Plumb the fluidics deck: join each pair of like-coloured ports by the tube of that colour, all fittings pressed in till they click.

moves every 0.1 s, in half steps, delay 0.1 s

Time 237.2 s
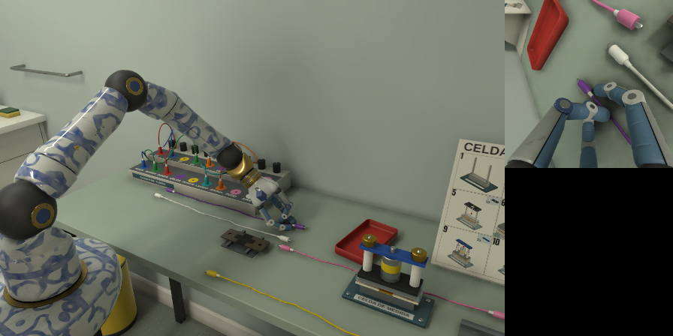C525 R519656491564570470436571530022t500522619i516507645m484507646e424558484

Ri490499501m508497501
Ri481492491m521492490
Ri483493491m519492489
Ri488495492m513494491
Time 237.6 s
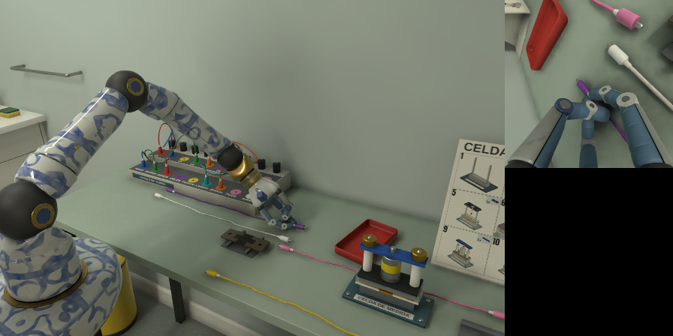C525 R520657491564571470436571530009t500521620i507502643m492501644e424558484

Ri489498495m510499495
hold
Rt500500498
hold
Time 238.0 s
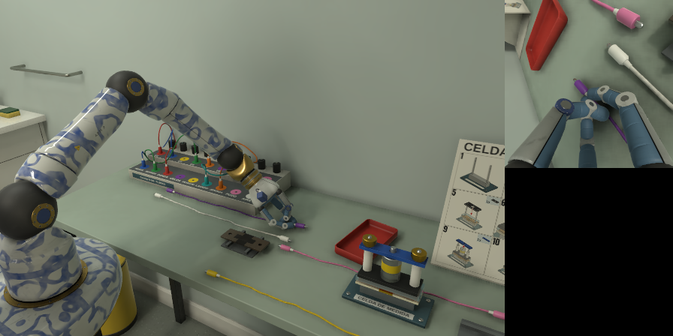C525 R520657491564570470436571530009t500521620i507502643m491500644e424558484

hold
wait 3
Rt500500501i490496493m511498494
Ri484493487m517495487
Rt500501499
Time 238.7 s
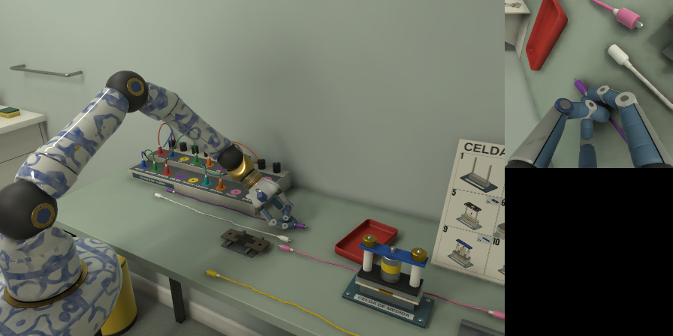C525 R520657491564570470436571530008t500521619i507501643m491500644e424558484

Rt500501497i485495489m516497489
Ri486498491m516500491
Rt500500499m515500492
hold
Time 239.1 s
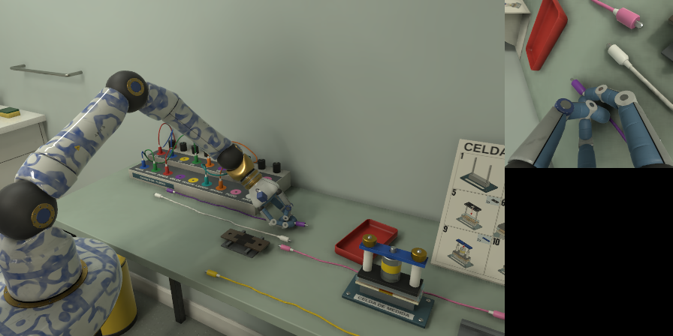C525 R520657491564570470436571530009t500521617i507498641m492497641e424558484

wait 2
R498490499
R498476496
R498450493502502504500
R496428489504504508500
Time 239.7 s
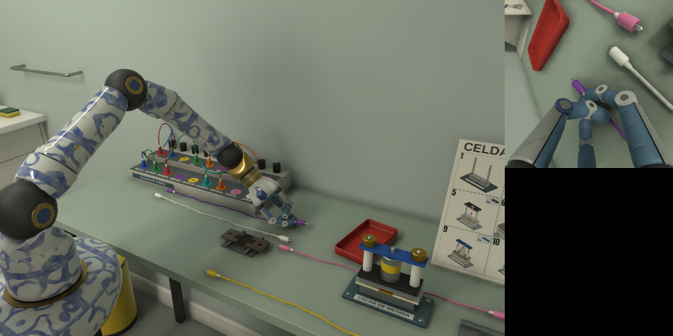C525 R519654490564571470436571530008t500521617i507498641m492497641e424553482

R491410485507508513500
R485402483510512520500
R476396482511512521500
R470398480513512523500
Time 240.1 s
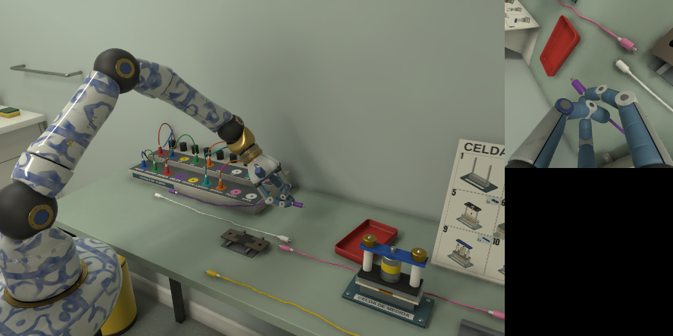C525 R517634487554579471431561539008t500521617i507498641m492497641e424538467

R462400481513514523500
R455404480513514523500
R447408480515514524500
R441412478515514524500
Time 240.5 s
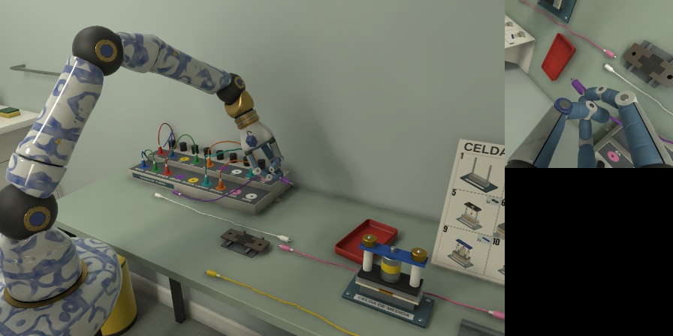C525 R507613483538589475427546551008t500521617i507498641m492497641e420527454

R439414478515514524500
R436414478516512522500
R434416477516512522500
R434418477516514522500
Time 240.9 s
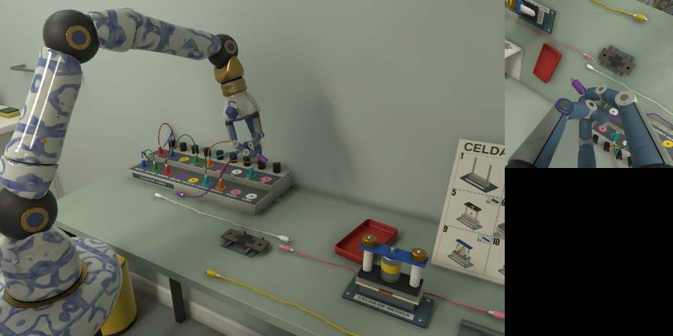C525 R493594479522596483426528562008t500521617i507498641m492497641e412520442

R433420482517514521500
R430420486517514521500
R425424493517514521500
R422430503517512521500
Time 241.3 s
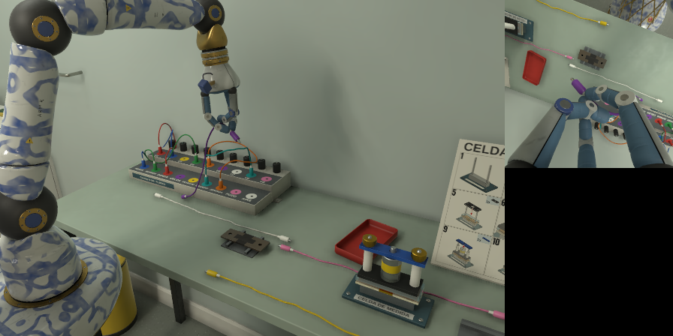C525 R478577476507600494431509571008t500521617i507498641m492497641e404516434

R416436511518512519500
R413444519518514519500
R409450526521514519500
R409456533521512519500
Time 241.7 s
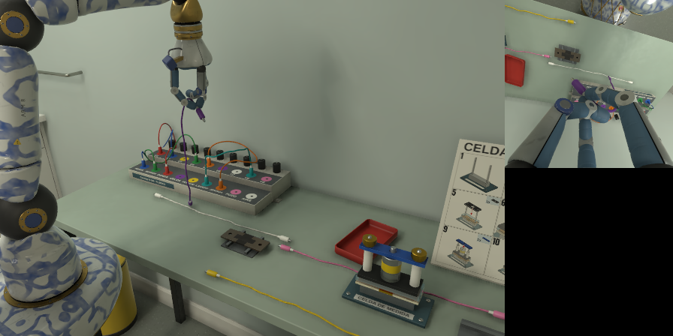C525 R459564479495600508438491578008t500521617i507498641m492497641e396514427

R409460536519512517500
R410462539519514517500
R408466541522514517500
R406468541523512515500
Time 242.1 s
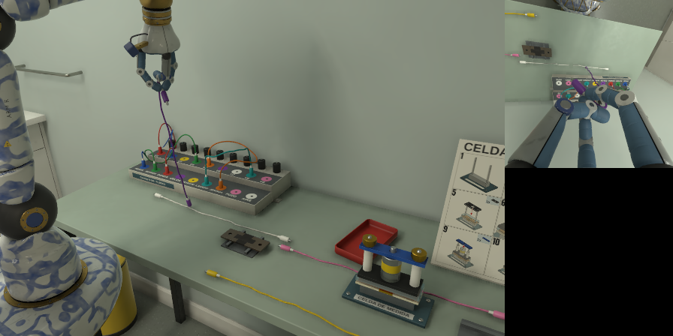C525 R440555488486596524448472581008t500521617i507498641m492497641e388513420

R406470541523512515500
R404474543523512515500
R404482543523512515500
R403486544523514513500
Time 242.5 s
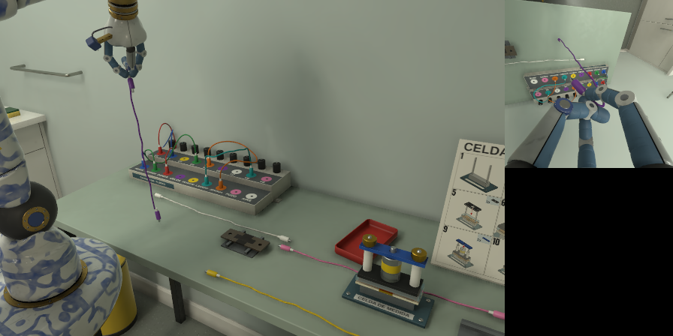C525 R419549497480589541458454579008t500521617i507498641m492497641e379514411

R400490544523514513500
R407494539523512513500
R443498525515508509500
R480498510
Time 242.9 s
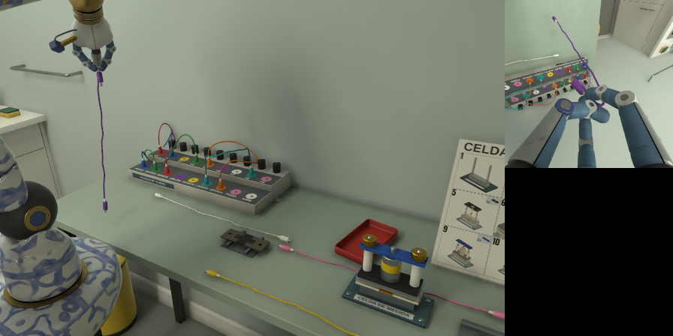C525 R399547506478580556469440574008t500521617i507498641m492497641e372516403

R499500504502500501500
hold
hold
R458500518512506504500
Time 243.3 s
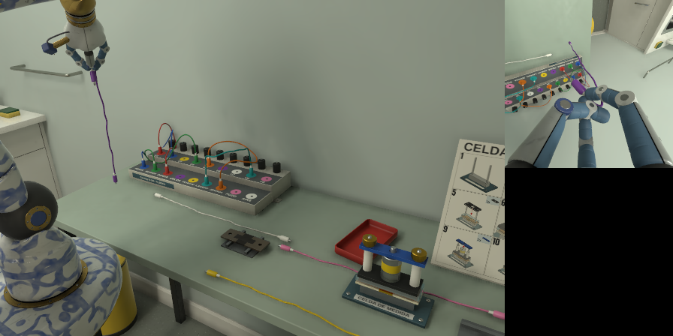C525 R398547507477579557470438573008t500521617i507498641m492497641e372516403

R416500537520510507500
R398500540521510509500
R402502543518510506500
R403504547512506504500
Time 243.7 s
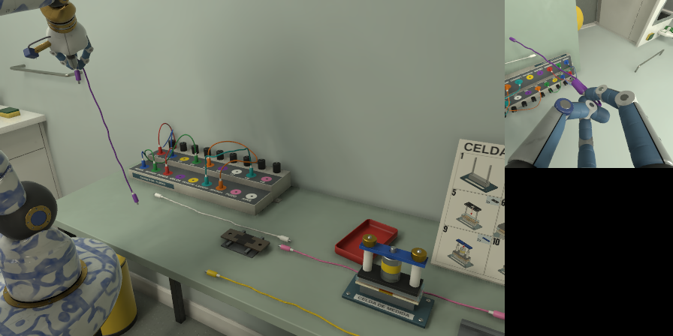C525 R382548515478570568478429566008t500521617i507498641m492497641e367519397

R405506551508502503500
R431520558
R461534561
R506548558
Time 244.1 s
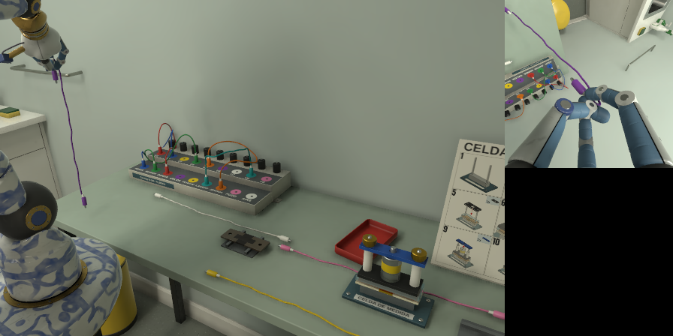C525 R365551526479567571480426564008t500521617i507498641m492497641e368517403

R545556550
R572558540
R584556532
R589554528
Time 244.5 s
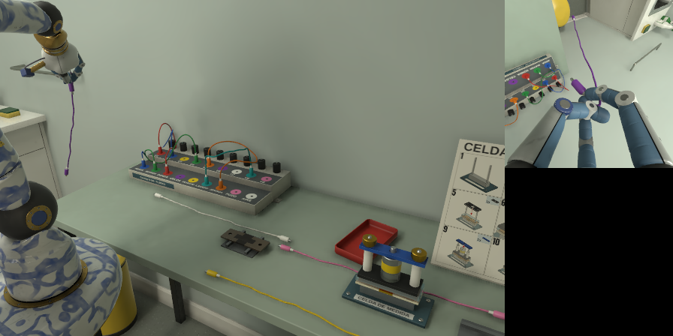C525 R375563536478567571480425564008t500521617i507498641m492497641e377514413

R591556527500502500500
R591554527
R591554527
R589554528
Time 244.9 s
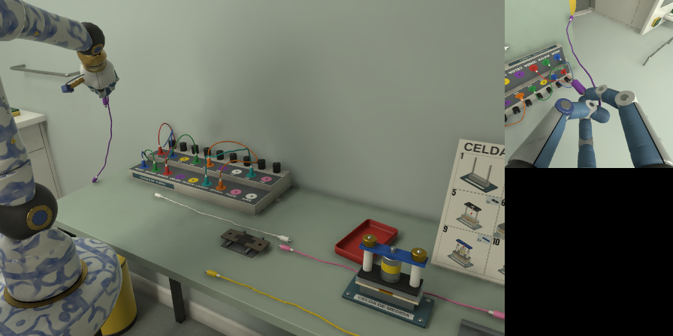C525 R395575542478567571481425564008t500521617i507498641m492497641e386513423

R589554528
R591554527
R591554527
R589554525
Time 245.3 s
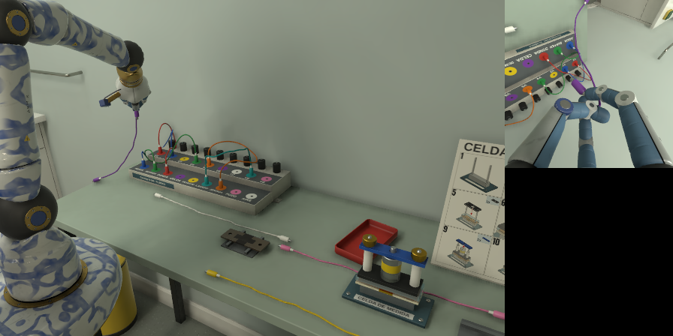C525 R414587548478567571481426564008t500521617i507498641m492497641e398515436

R589554525e566524548
R589554525
R591554527
R588554527
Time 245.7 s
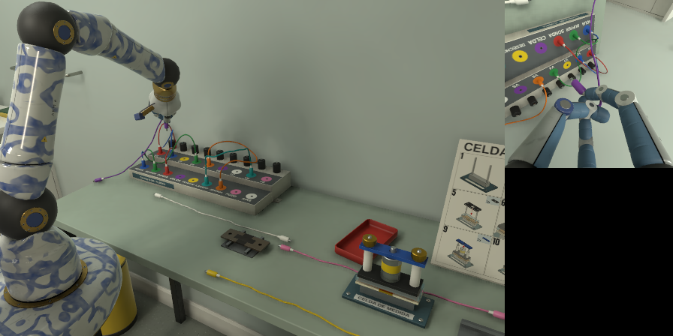C525 R434599553478567571481426564008t500521617i507498641m492497641e413522447

R586556526
R586558523
R583560523
R575560524
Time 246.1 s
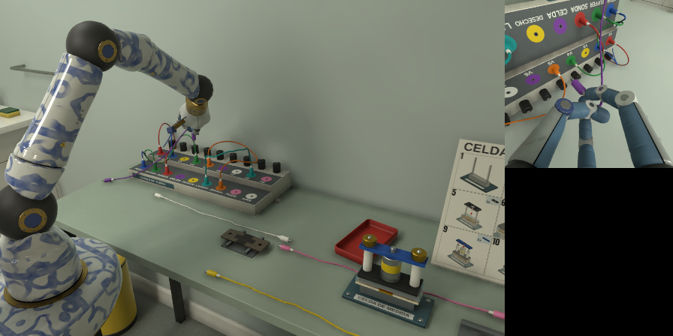C525 R453611559478567571481425564008t500521617i507498641m492497641e427533457

R564556522
R551546516
R537536511
R522524507
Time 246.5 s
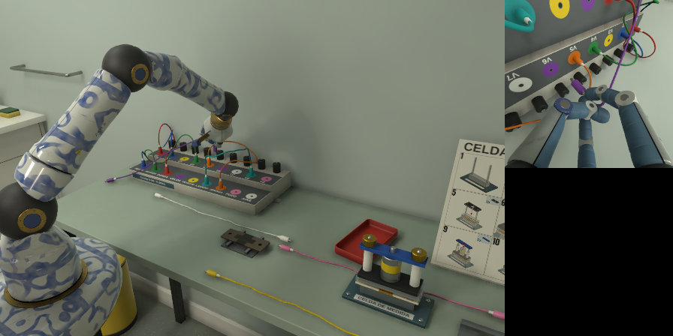C525 R466623563478566571481425564008t500521617i507498641m492497641e436544462

R512514504
R504506501500500497500
hold
hold
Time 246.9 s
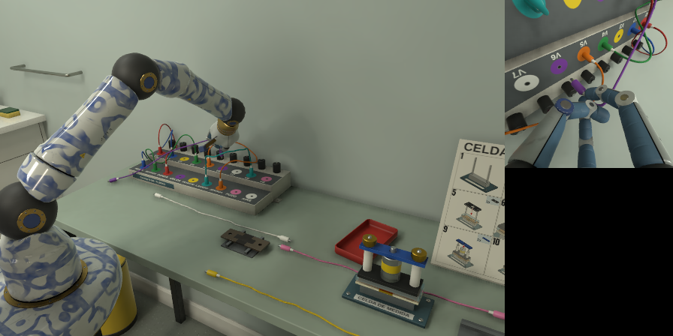C525 R468626564478567571480426564008t500521617i507498641m492497641e437545463

hold
hold
R501508498502500501500
R501520498504500501500
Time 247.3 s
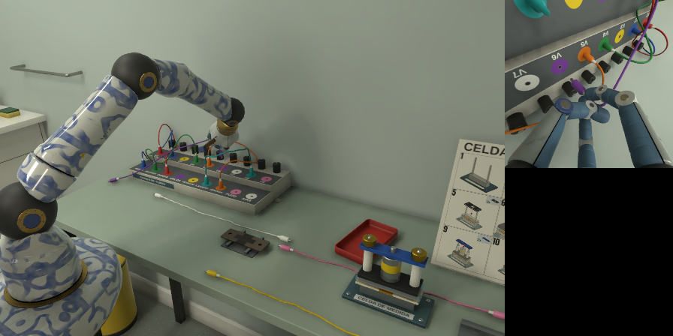C525 R468626564478567571480425564008t500521617i507498641m492497641e437546463

R502532497506500502500
R501536498506500502500
R502532501504500501500
R502524504
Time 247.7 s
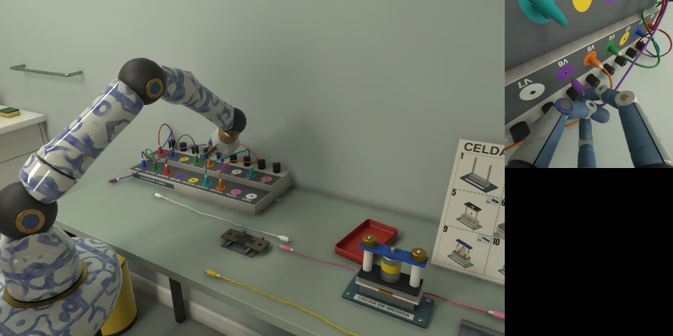C525 R469632563478564574481423561008t500521617i507498641m492497641e442549463

R502514504502500501500
R502508501
hold
hold
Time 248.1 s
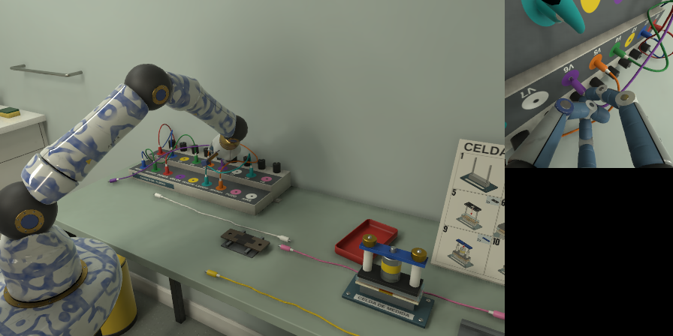C525 R469635564477563575482422560008t500521617i507499641m492498641e443551463

hold
R500508497
R498516493
R499522492
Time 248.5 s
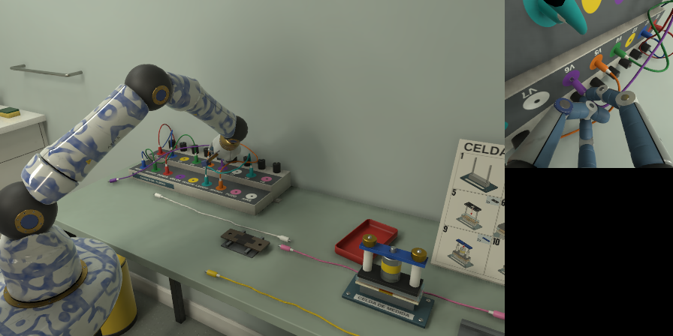C525 R469636563477563575482422560008t500521617i507500641m492499642e443551462

R499524494
R500520497
R500516500497500500500t500501499
Rm516494490
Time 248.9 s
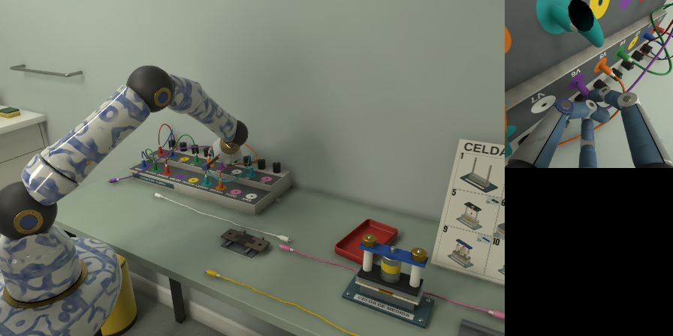C525 R469637562477562575481422559009t500521617i506505642m491502642e444552462

Ri487491490
Rt500500501
R497514500
R495520496t500499502
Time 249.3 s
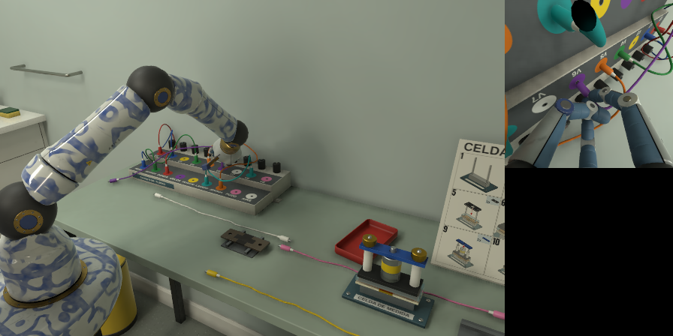C525 R469637562478562575481422560009t500522617i506505641m492502642e444552462

R495526494
R498532493
R500534493t500500501
R500532497t500501499
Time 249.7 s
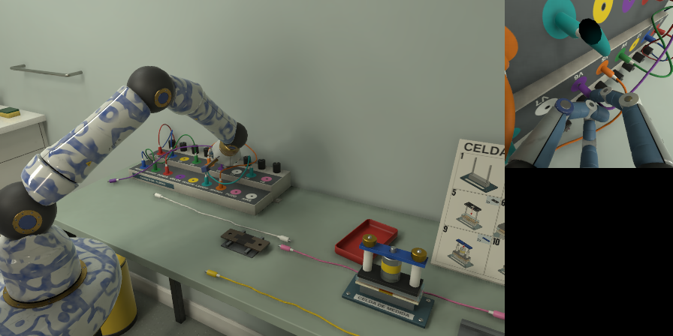C525 R469639561478562575481422559012t500521619i507506642m491507644e445553461

Rt500501498
Rt500500498
hold
hold
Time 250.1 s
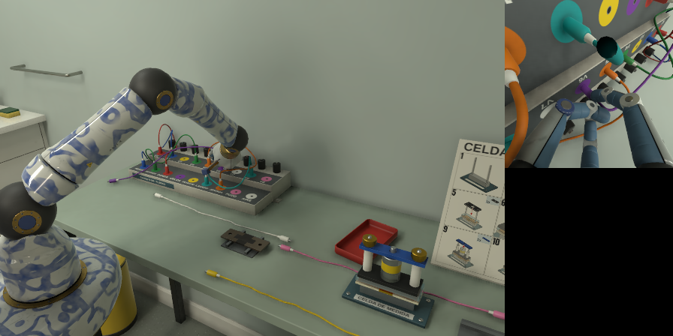C525 R469640561477562575481421559014t500522617i507508642m491509644e446553461

R496510505
R495498506
R495490509
R497486508t500500503m517491489
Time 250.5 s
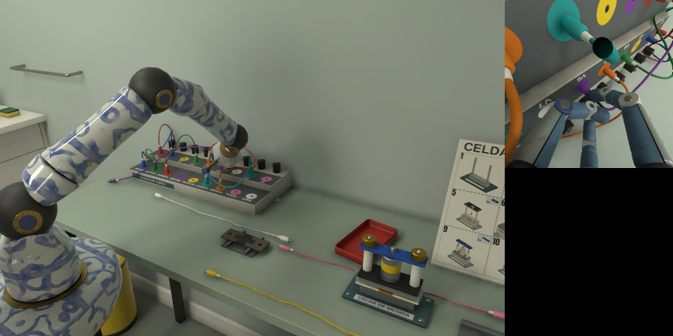C525 R469639562477562575482422560010t500521617i507502641m491504643e444552462

R498490503i486496491m517496490
Ri486499492m516499491
R498496499t500500498i486500492
Rm515500492
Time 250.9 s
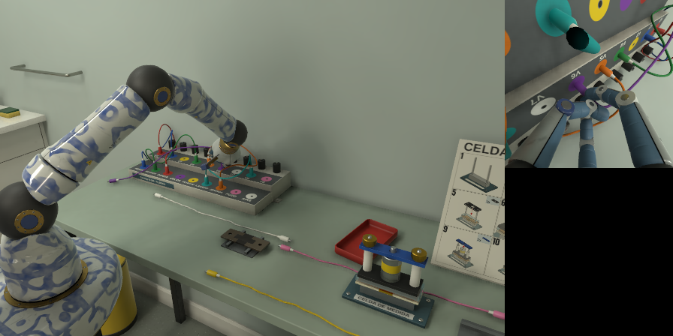C525 R469638562477563574482422560008t500521620i507499641m492499642e444551462

hold
Ri506504502m496503500
Ri512507500m490506499
Rt500500501i511505499m490506499
Ri513507502m488507500
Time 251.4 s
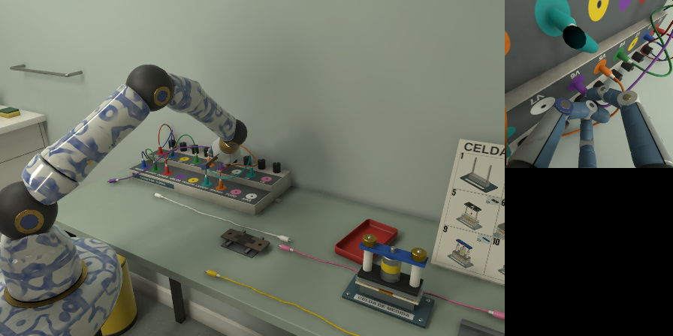C525 R468637562477563574482422560016t500521617i513503641m487502641e444551462

Rt500500502i505505505m495505504
Ri500504505m500504505
Ri497502503m503502504
Ri497501502
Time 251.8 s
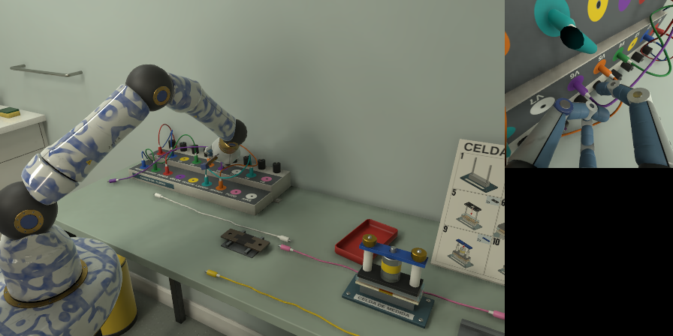C525 R468637562477563574482422560027t500521619i519509645m481509645e444551462

Ri498500501m502500501
hold
hold
R502494494
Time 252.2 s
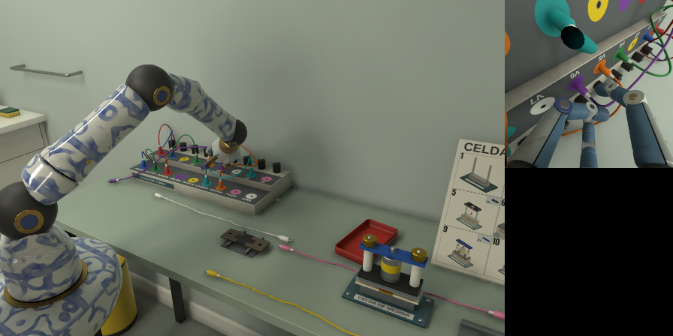C525 R468637562477563574482422560024t500521620i517509646m483509647e444551462

R503484487
R501470478
R498456473496504499500
R486448479485514496500
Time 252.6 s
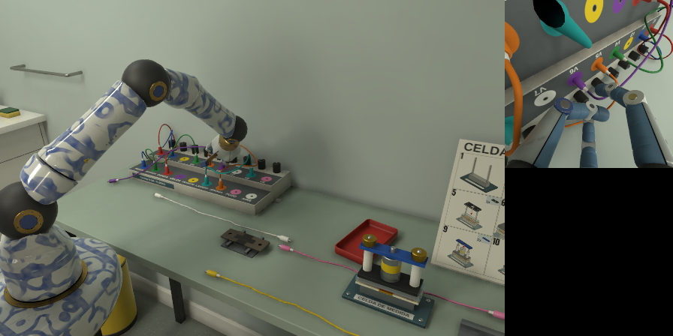C525 R469631558479564574482423562024t500521620i517509646m483509647e441546458

R470448490472522494500
R458456498462532494500
R452466506458538496500
R444474510457542497500
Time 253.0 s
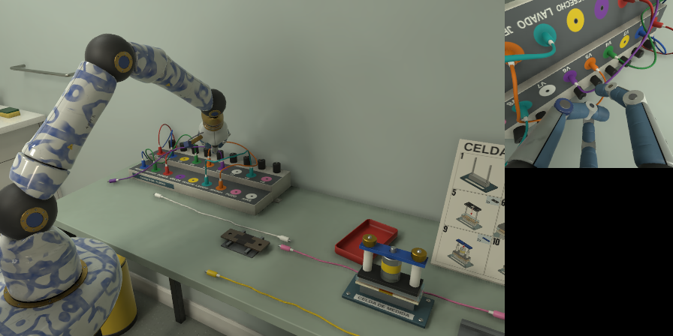C525 R461623556495581559495441581024t500521620i517509646m483509647e421533463

R439482511457544500500
R436488511460548502500
R433492512464550505500
R430496512467550507500e430530552
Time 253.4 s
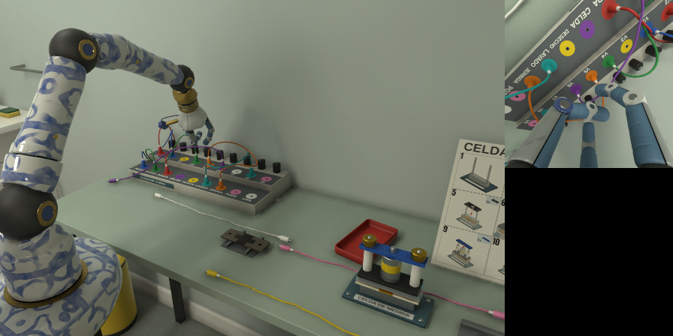C525 R449620558508594532527466590024t500521620i517509646m483509647e401534473

R429500511471552511500e441536551
R426500511476554512500
R427500510480554513500
R426502508483554512500
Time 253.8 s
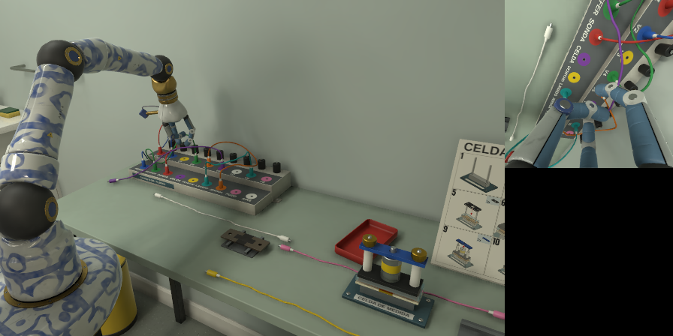C525 R433620560508599511563486577024t500521620i517509646m483509647e390541482

R424502510486556515500
R423500509489556514500
R424500507492556514500
R424500507495556514500
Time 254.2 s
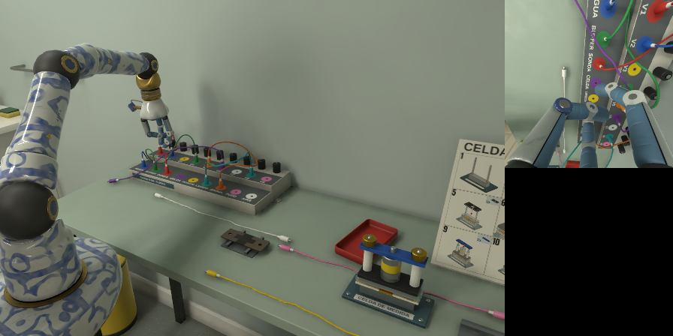C525 R416620561501600500589499545024t500521620i517509646m483509647e384546487

R426500508495558516500
R427504507495558519500
R428510505497556520500
R434516504500554523500
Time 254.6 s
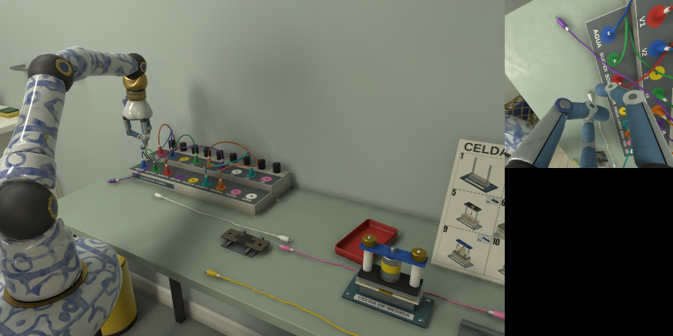C525 R400621563488599499599512503024t500521620i517509646m483509647e380547487

R438524505504552528500
R448536505507550530500e489488489
R456544504508550532500
R466550502513548533500
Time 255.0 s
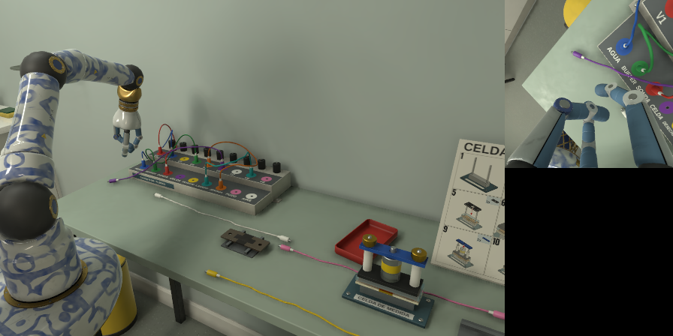C525 R387629565469594512588533467024t500521620i517509646m483509647e378545485

R474554501518544536500
R480554500523542535500
R484554498524540534500
R485552496524536528500
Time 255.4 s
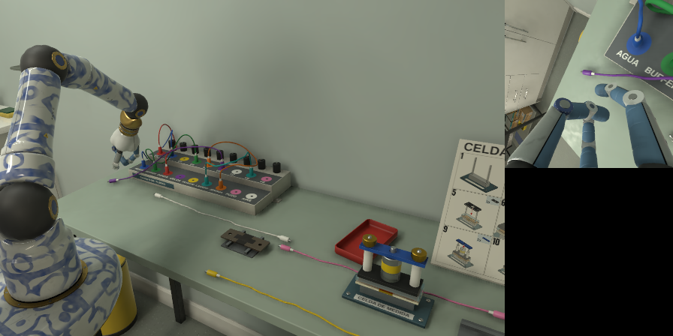C525 R381640565454580538562559449024t500521620i517509646m483509647e383541482

R488550499521528521500
R493540500513516513500e513512513
R496526499506506505500
R496512499
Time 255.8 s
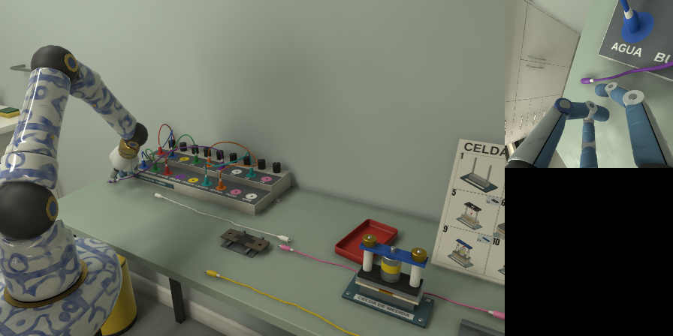C525 R379649565453571552548570448024t500521620i517509646m483509647e386543484

hold
hold
hold
R499498502497498498500
R496496505494494495500
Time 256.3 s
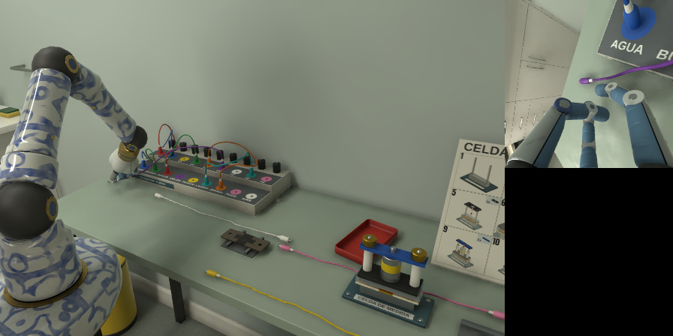C525 R379649565453571552548570448024t500521620i517509646m483509647e386543484

R494494508489488489500
R495492509485484483500
R494492511482482481500
R495494514481480478500
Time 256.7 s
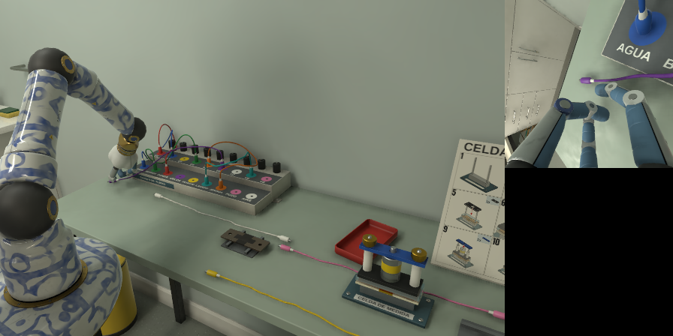C525 R378648567455580540559561447024t500521620i517509646m483509647e382544485

R492498514481480475500
R493500512484480475500
R493504512485482476500
R493506512487484480500
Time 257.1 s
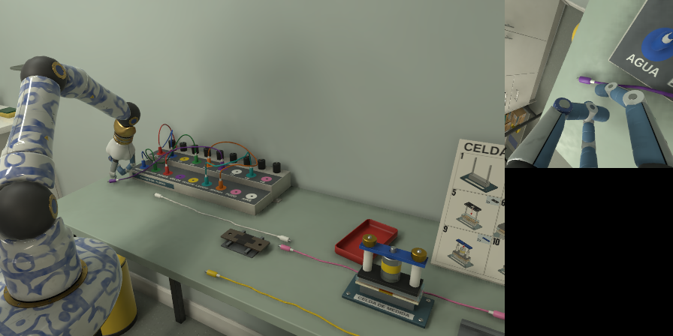C525 R377648569465591523576542451024t500521620i517509646m483509647e374551489

R493506510491488485500
R497504508496494492500
R498504503498498496500
hold
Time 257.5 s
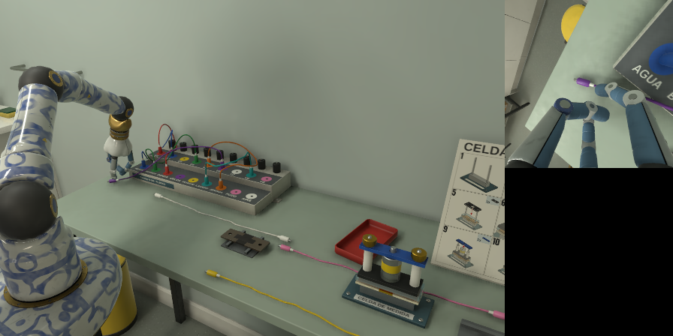C525 R376649571472595515583532454024t500521620i517509646m483509647e372555491

hold
hold
R498510503500502500500
R495522506500506500500
